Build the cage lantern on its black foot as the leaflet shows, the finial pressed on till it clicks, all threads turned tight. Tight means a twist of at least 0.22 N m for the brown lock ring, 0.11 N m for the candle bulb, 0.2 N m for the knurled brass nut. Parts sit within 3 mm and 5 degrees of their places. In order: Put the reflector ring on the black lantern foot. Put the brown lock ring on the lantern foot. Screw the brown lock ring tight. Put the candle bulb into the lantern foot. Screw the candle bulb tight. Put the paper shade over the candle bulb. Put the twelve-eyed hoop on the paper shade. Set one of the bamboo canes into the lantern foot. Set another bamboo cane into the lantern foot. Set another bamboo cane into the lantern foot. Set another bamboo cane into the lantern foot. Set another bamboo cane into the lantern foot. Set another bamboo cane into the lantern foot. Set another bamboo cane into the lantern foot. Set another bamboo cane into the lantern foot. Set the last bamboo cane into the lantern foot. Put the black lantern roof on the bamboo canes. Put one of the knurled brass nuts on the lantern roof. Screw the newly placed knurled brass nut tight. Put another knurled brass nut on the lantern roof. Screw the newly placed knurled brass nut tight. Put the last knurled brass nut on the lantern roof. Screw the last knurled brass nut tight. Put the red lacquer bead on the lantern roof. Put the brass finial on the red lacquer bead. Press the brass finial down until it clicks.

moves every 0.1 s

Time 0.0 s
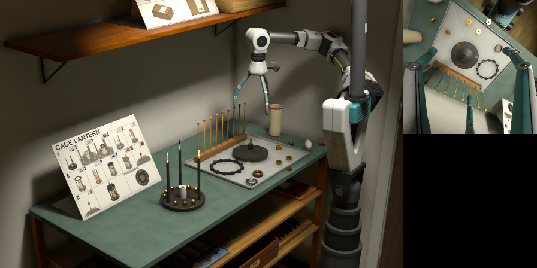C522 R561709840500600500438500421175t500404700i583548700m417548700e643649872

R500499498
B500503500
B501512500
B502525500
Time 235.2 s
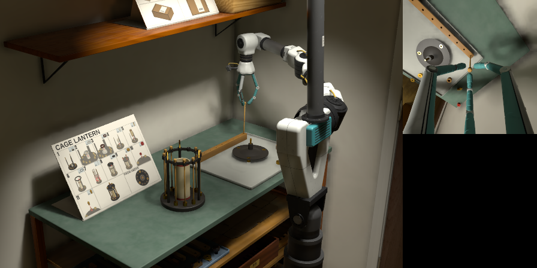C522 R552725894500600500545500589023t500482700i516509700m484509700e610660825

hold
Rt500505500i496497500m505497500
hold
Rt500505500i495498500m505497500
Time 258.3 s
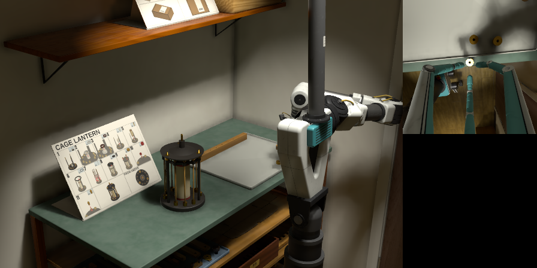C522 R597760809494600505597505524034t500477699i520512699m479512700e689698789

hold
hold
hold
R500503498501495500500
R500509498502491500500
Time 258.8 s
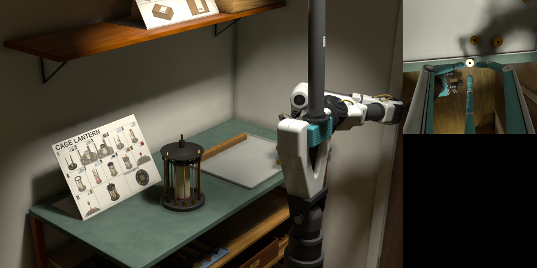C522 R597760809494600505597505525034t500477699i520512699m479512700e688697789

R500518498502491500500
R500523499501493500500e502503495
R500523499e503500496
R500520499e503498497
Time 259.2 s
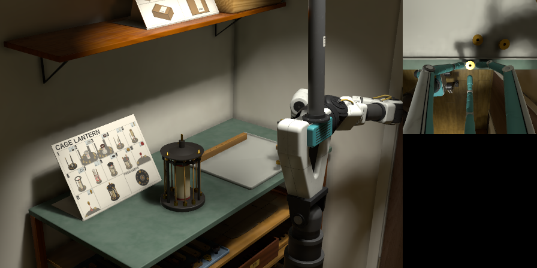C522 R597767809493600506594504533034t500477699i520512699m479512700e689697788

R500512499
hold
R500501499
hold
hold
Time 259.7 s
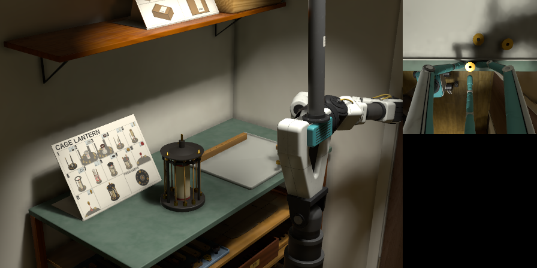C522 R597771809493600506594504534034t500477699i520512699m479512700e689696788

R499499499500500499500t500502500i498498500m503498499
R499499500499500499500t500504500i496497500m505497499
R498500500499500498500m505497500
R499500500498500498500t500504500i496498500m504498500e497493506
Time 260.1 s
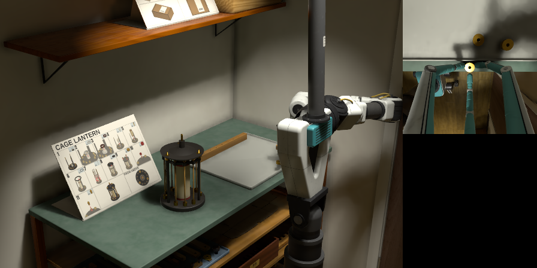C522 R597771810495600505594503534026t500480699i517510700m484509699e688695790

R499500499t500504500i496498500m504498500e496491506
R499500499499500499500t500499500i500499500m504497500e499490504
Ri501500500m504497500
Rm504497500
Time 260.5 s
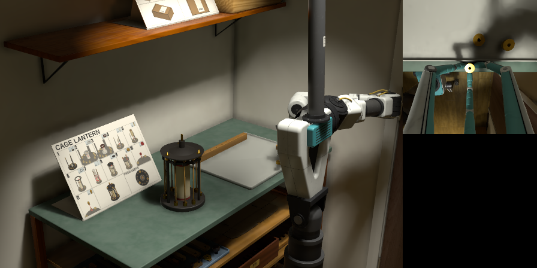C522 R597771809496600504594503534022t500480699i517510700m489506700e687692792

Rm505498500
Rt500502500i495497499m503499499
Rt500506499i491495497m506497497
Rt500504499i493496498m504498498
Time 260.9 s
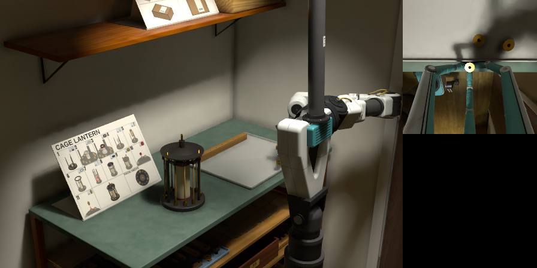C522 R597771810496600504594503534019t500481699i516509700m491505699e687692792

Rt500505498i492496497m506497497
Rt500506498i491495497m507497497
Ri491494497m508496497
hold
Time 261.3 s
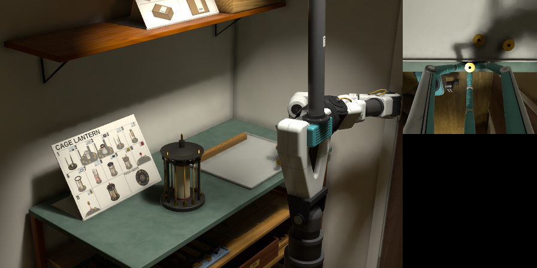C522 R597771810496600504594503534019t500481699i516509700m491505699e687692792

Ri490493496
R500498499t500506498m509496497
hold
Rt500507498
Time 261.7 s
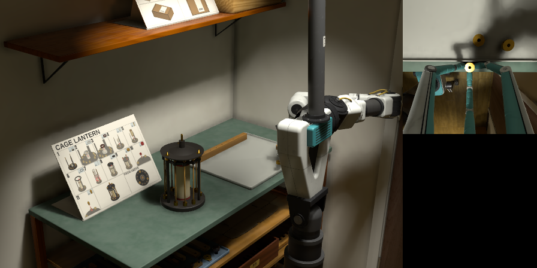C522 R597771810496600504594503534018t500481699i516509699m491504699e687692792

Ri489493496
hold
Rm510496496
Rt500508498
Ri488493496
R501493498m510496496
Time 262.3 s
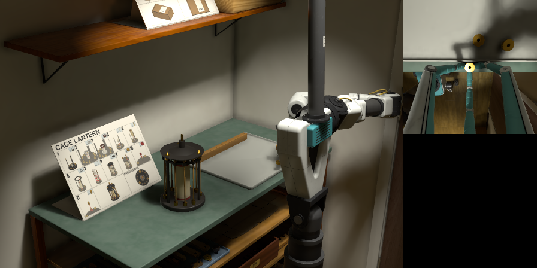C522 R597771810496600504594503534018t500482699i516509699m491504699e687692792

R501483498i487492495m511496496
R499469497500499500500t500508498
R495455495500497500500m511495496
R487447489500491499500e490494513
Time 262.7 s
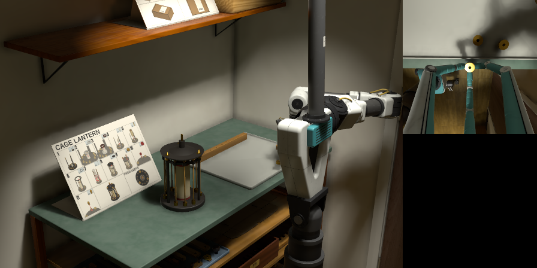C522 R597763809496600504594503534018t500482699i516509699m491505699e687691792

R475444480501482499500e476485526
R463448471501473498500e465477538
R455454464501467498500
R451459460501464498500
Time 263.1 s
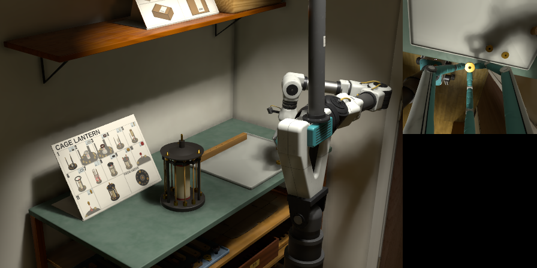C522 R586747802496600504582501557018t500482699i516509699m491505699e676684804

R450461458500463498500
R449462458500462498500
R448462458500462499500
R448462458500462499500e430451521
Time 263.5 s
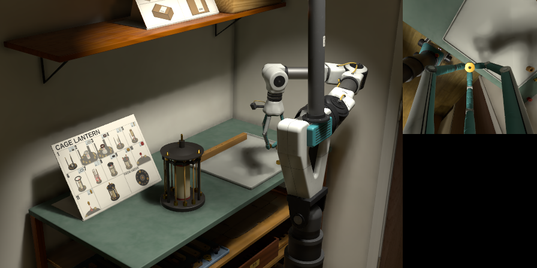C522 R572736791497600503556499583018t500482699i516509699m491505699e654667817

R449462458500462499500
R449462458500462499500
R449462458500462499500
R448463458500462499500
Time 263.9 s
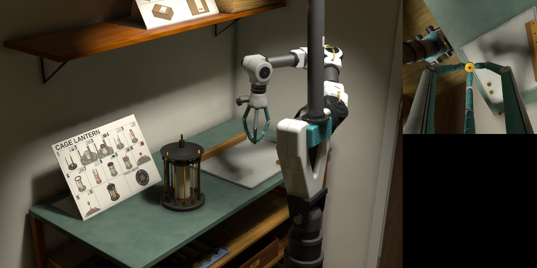C522 R554723778498600503515498599018t500482699i516509699m491505699e628651822

R448463458500462499500e433468493
R447465459500462500500e435472488
R446466460500462500500t500509497i487491495m511496496e437475484
R444469461500462500500e436481481
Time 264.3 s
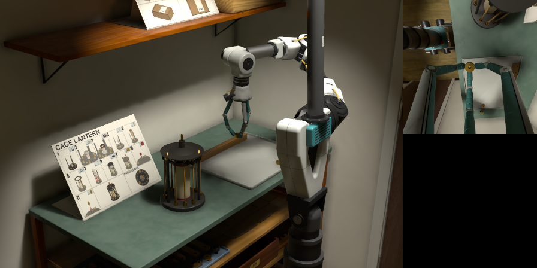C522 R534710763498600502467498594018t500482699i516509699m491505699e604640818

R442471462500461499500e436485478
R439474463499461499500e436490475
R438477464499460499500e437495473
R436480466500461500500e439499471
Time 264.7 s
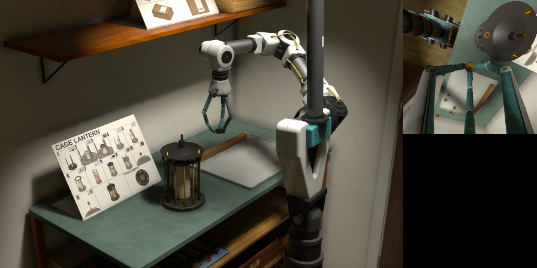C522 R517703753499600501434499575018t500482698i516509699m491505699e581635810

R435483467500461500500e440501467
R433486469500461500500e442503464
R432489470500461500500e444506461
R432495472500461500500e446510459
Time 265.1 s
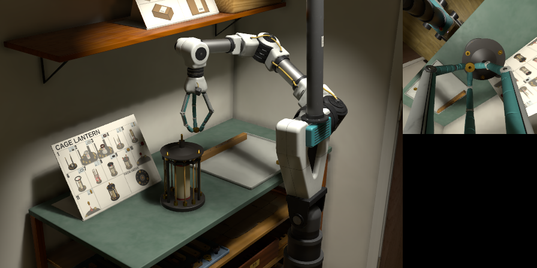C522 R495697743500600500408500539018t500482698i516509699m491505699e560636798

R432503474500462501500e448513457
R440516477500467501500
R454529483500475501500
R471536488500483501500
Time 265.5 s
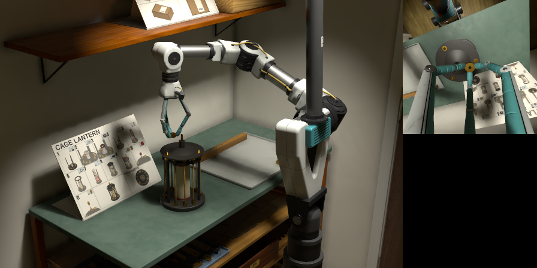C522 R472701735501600500400501496018t500482698i516509699m491505699e544641785

R485534494
R494525497
R499514498
hold
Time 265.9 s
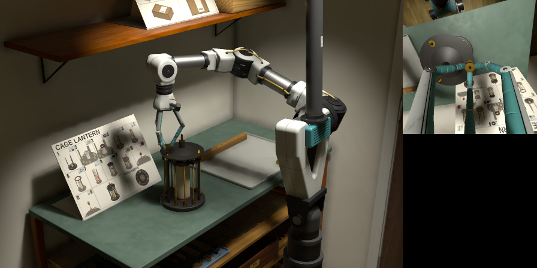C522 R468710734500600500401500488018t500482698i516509699m491505699e541646784

hold
hold
hold
hold
R500500499499496499500
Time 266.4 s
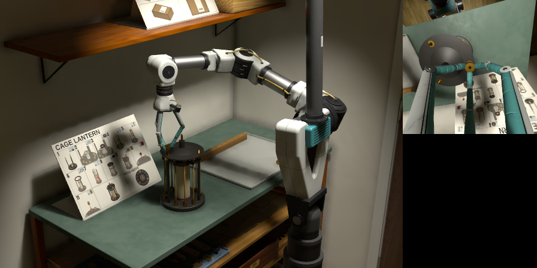C522 R468711734500600500401500488018t500482698i516509699m491505699e541646784

R500500499498492497500
R499500499496488496500
R499501499496487496500
R499503499497489497500t499508498i486491495m511497497
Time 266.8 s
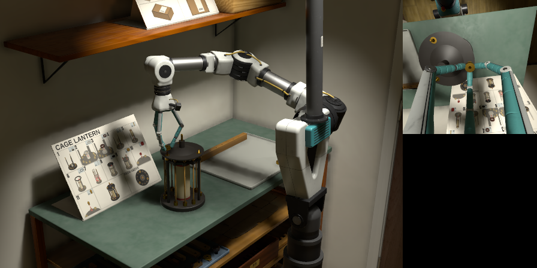C522 R468711734504600496403503477018t500482698i516509699m491505699e540648784

R500507499498492498500
R500510498
R500513498499498499500
R500510499
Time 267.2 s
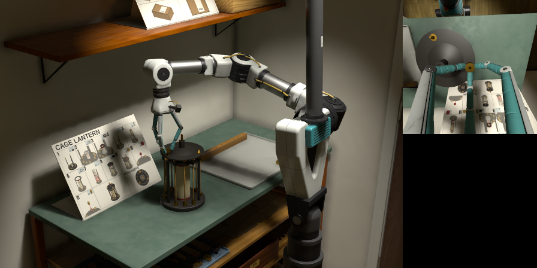C522 R468715734506600494405504470018t500482698i516510699m491506699e539651784

hold
Rt499508498m512495496
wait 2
R501499498t500504499i493496498m506498498
Rt500500499i499500500m500500501
Rt500499500i501500500m499501500
R500499498t500498500i501500500m499501500
Rt500498500i502501499m499501499
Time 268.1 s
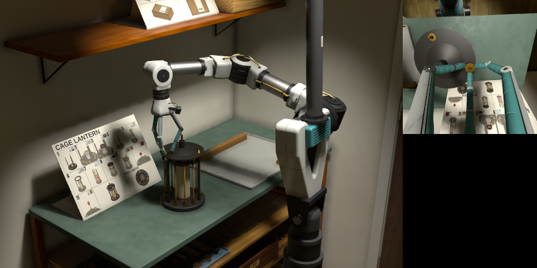C522 R468716734506600494405504470022t500480698i517511700m489507700e539652784

R501499498501500501500t500497500i503501500m498501500
R504499496503500504500m498501500
R507500494506500506500m495503500
R506500494505500506500t500500501m493504500
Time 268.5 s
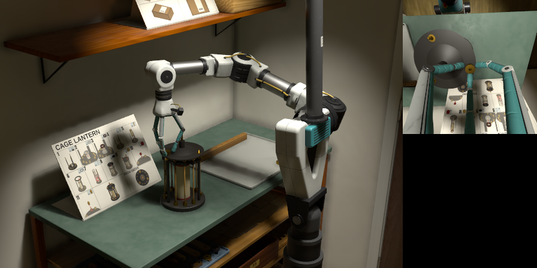C522 R469716733502600498405501470029t500478698i519512700m485509700e540651785

R504500495
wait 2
Rm499500500
Rt500499500
R500499499501502500500t500505500i496497500m504497500
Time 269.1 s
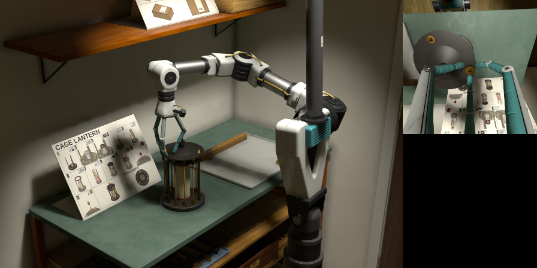C522 R469716733500600499405500470032t500478699i519512700m480512700e541650786

R500499499501506500500t500505500
R500499499501513500500t500505500i496497500m505497500
R500499499500523500500t500505500i495497500m505497500
R500499499500537500500t500505500m501500500e501493498
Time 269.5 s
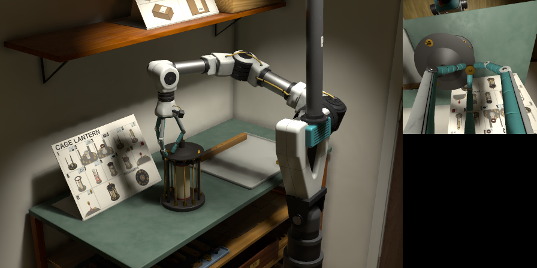C522 R469716733500600500402500482021t500483700i515508700m485509700e541649785

R500499499500554500500t500502499i496498498m504498498
R500499499500568500500t500507497i488495496m510493496
R500500499500575500500t500511495i483493493m515491494
R500499499500578500500t500510496i484495494m512492495e503489497
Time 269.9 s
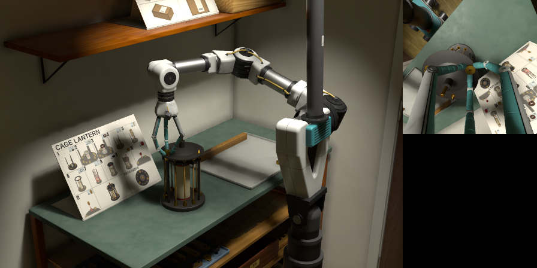C522 R469716733500600500412500548019t500485699i515507700m487508699e542646785

R500499499500578500500t500511497i483495494m513492495
R500499499500579500500t500512496i482494493m514491494
R500499500500579500500t500514496i480493493m516489494e504485495
R500499500500579500500t500514495i479493492m517489493
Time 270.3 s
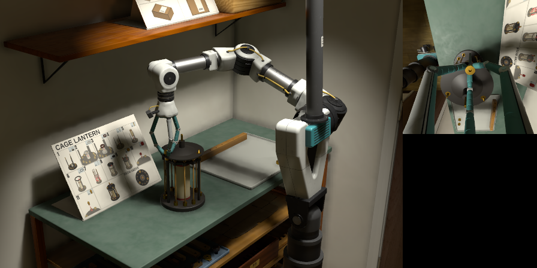C522 R469716733500600499482501598018t500485699i515506699m487508699e543642783

R501499500500579500500m517489493
R501499500500579500500i479495493
R501499500500579500500
R501499499500578500500e504482491
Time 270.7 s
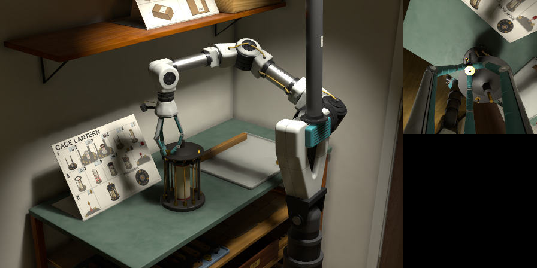C522 R469716733500600499565501576018t500485698i514506699m486507699e544637781

R501499499500578500500
R502499499500578500500
R502499499500579499500
R502499499500579499500
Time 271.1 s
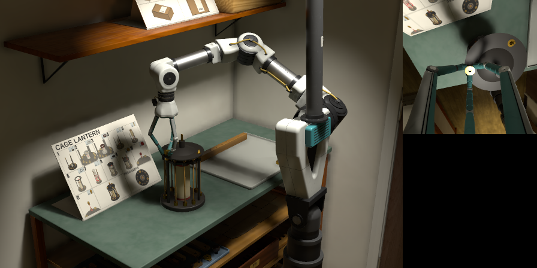C522 R469716733499600499600501498018t500485698i514506699m486507699e546630778

R501499499500579499500e503481483
R501499498501579500500
R501499498501579500500
R501499498500578500500t500511497i483495494m516490494
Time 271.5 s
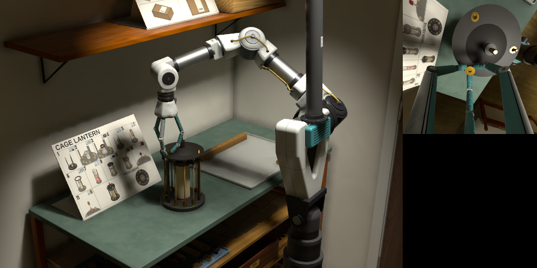C522 R469716733500600500569500428018t500485698i513507699m485508699e547624773

R501499498500578500500t500513496i481494493m518489493
R501499498500578500500t500511497i483495494m517490494e501490488
R500499498500579500500t500509497i486497495m514492495e499497494
R500499498500579500500
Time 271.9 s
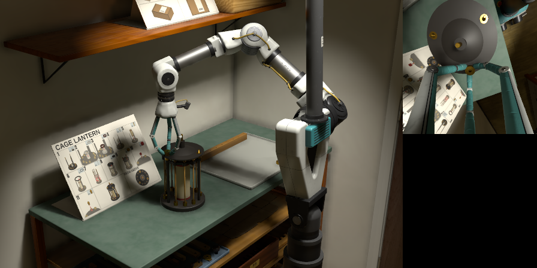C522 R469716733500600500488500401018t500485699i513507699m485508699e548619768

R500499499500579500500t500510497i485496495m515491494
R500499498500565500500t500509497i485496495m514492495
R500499498500542500500
Rt500509498
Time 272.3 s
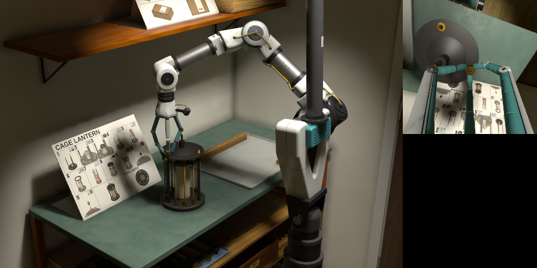C522 R469716733500600500416500445018t500485698i514508699m486508699e549616764

hold
hold
hold
R500499499500493500500t500507498i488497497m510494497
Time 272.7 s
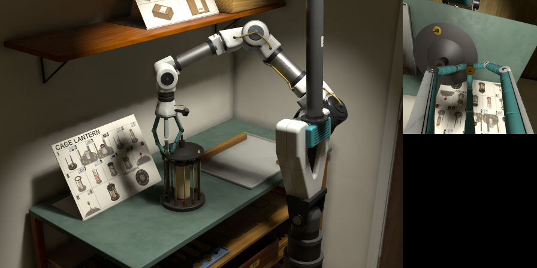C522 R469716733500600500414500450019t500485699i514508699m486508699e549616763

R500499499500484500500t500502499i496499499m503498499
R500499499500464500500t500499500i501500500m499500500
R500499499501446500500t500499500i501500500m499501500
R500499498501433500500t500498500i502500500m499502500
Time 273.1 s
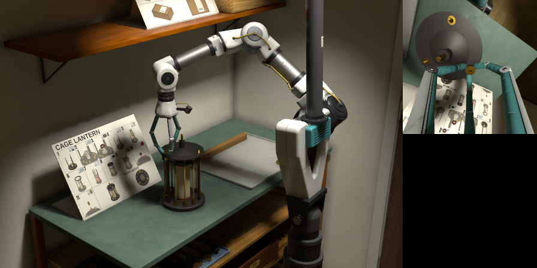C522 R469716733500600500442500419023t500484699i516509700m483508700e549618767

R500499498500428500500t500497500i502500500m499502500
R500499498500427500500t500497500i503501500m498502500
R500499499500426500500t500497500
R500499499500426500500
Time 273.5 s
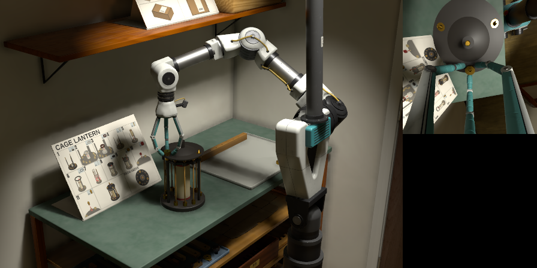C522 R469716733500600500521500402029t500479699i519510700m481510700e547625773

R501499499500425500500
R501499498500425500500e495519513
R500499499500425501500i500501500
R500499498501426501500t500499501
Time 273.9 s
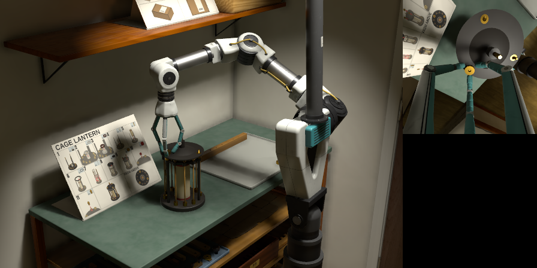C522 R469716733500600499587500451030t500479699i519511700m481511700e546631778

R500500498501426500500
R500499498501426500500e495517508
R500499499500425500500
R501499499500425500500
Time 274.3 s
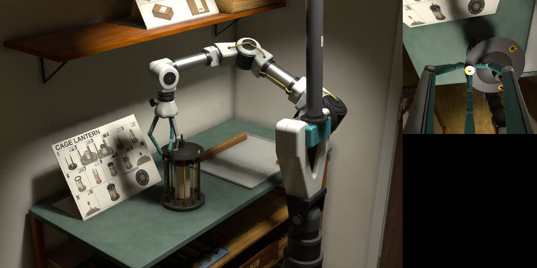C522 R469716733500600500595500532031t500478700i519511700m481511700e544636781

R501499499500425500500
R500500499500426500500e495516505
R500499498500426500500
R500499498500426500500
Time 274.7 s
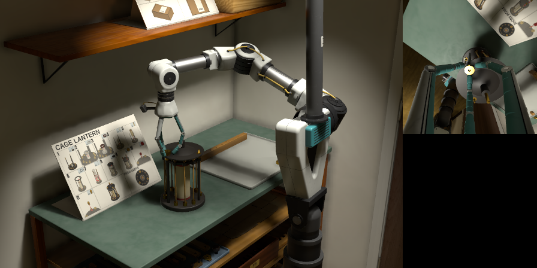C522 R469716733500600500548500588031t500478700i519511700m481511700e543642783

R501499498500425500500
R500500499500425500500e496513503
R500499498500425500500
R500499498500426500500
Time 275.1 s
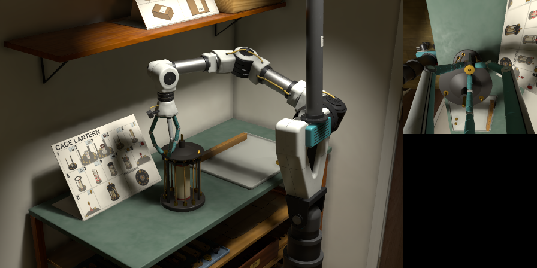C522 R469716733500600500457501590031t500478700i519511700m481511700e542646785

R501499498500426500500
R500499499500426500500
R500499499500425500500
R500499498500425500500e497508500
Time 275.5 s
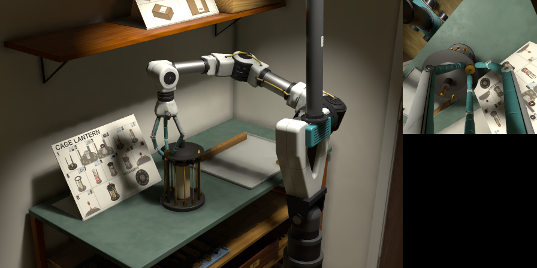C522 R469716733500600500407501538031t500478700i519511700m481511700e541650785

R501500498500429500500
R501499498500449500500
R501499498500471500500
R500499499
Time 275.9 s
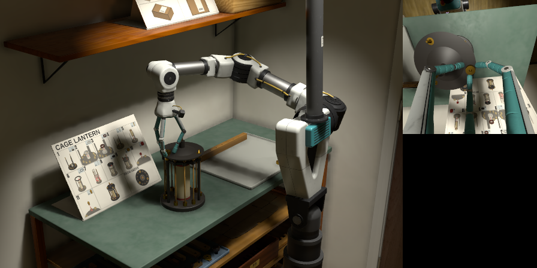C522 R469716733501600500403500475031t500478700i519511700m481511700e540651786

hold
hold
hold
R500499498501504500500t500506500i495497500m505498500
R500499498501510500500
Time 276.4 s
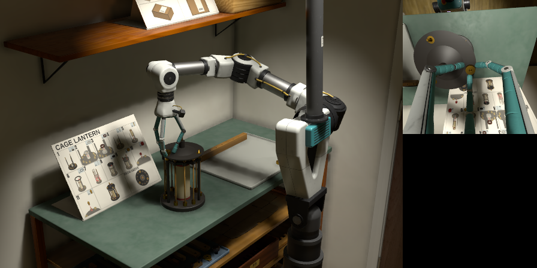C522 R469716733501600500404501473028t500480700i518510700m482510700e540651785

R500499498500519500500t500507500i495497500m505497500
R501499499500530500500t500506500i500500499m505497500
R501499499500546501500t500504498i495497498m504497498
R500499499500561500500t500509496i488493495m510492495
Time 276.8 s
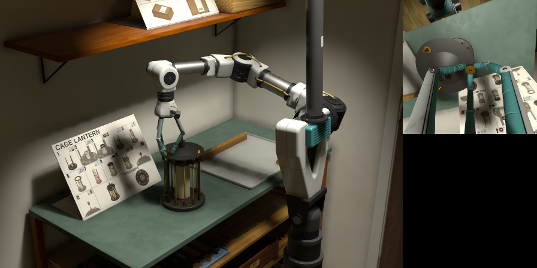C522 R469716733501600500400501502020t500485700i517509700m486509700e540651785

R500499498500572500500t500511495i482491494m513491494e502491498
R500499498500576500500m513493495
R500499498500578500500i484493495
R500498498500578500500
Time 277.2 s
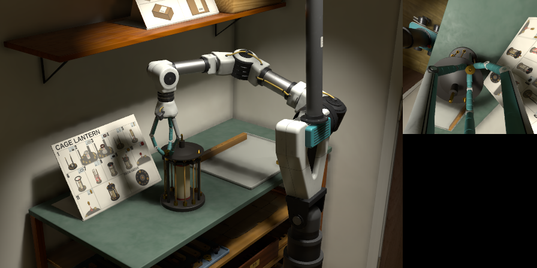C522 R469716733501600500426501567018t500485699i515508699m487507699e541647785

R499499499500579500500t500512496i483491494m515493495e503488497
R499499499501578500500t500511497i484492495m513495496
R500499499501578500500t500512496i483491494m515494495
R500499500501578500500t500514496i481491493m517493494
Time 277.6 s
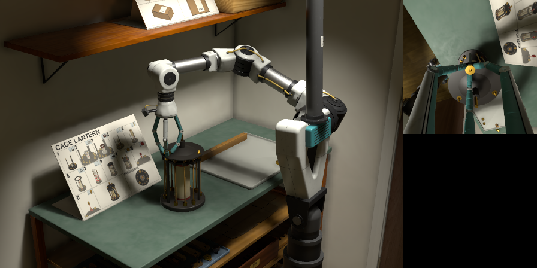C522 R469716732500600500516500599018t500485699i515508700m487507699e542643783

R500499500500579500500t500515495i479489492m519491493
R500499500500579500500e504485495
R500499500500579500500m519492493
R500499500501578500500
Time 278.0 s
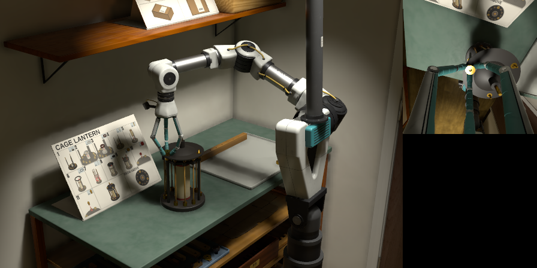C522 R469716732500600499587500550018t500485699i515508699m487507699e544638782

R501499500501578500500
R501499501500578500500e505483492
R501499501500579500500
R502499500500579500500
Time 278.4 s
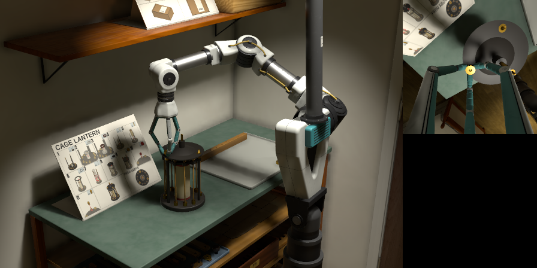C522 R469716732500600500597500475018t500486699i515508699m487507699e545633779

R502499500500579500500
R502499500500578499500
R502499499500578499500e503481483
R502499499500578499500
